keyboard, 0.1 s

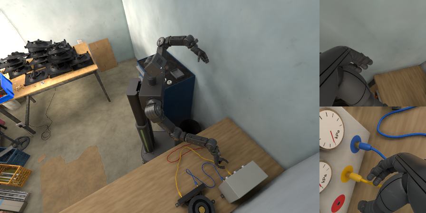R 396 1191 386, 87 41 -27, -49 74 -45, 35, tips 13 15 104, 20 63 105, 5 63 105, -8 34 55, -18 33 50. L 292 736 1061, 12 54 -84, -86 -36 -35, 81, tips 13 10 103, 18 -89 104, 3 -89 105, -11 -90 102, -24 -88 86. Base. Camera 1296, -6 77 64, 100 8 0

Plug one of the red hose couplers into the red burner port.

R> a2 r2 w5 k2 q3
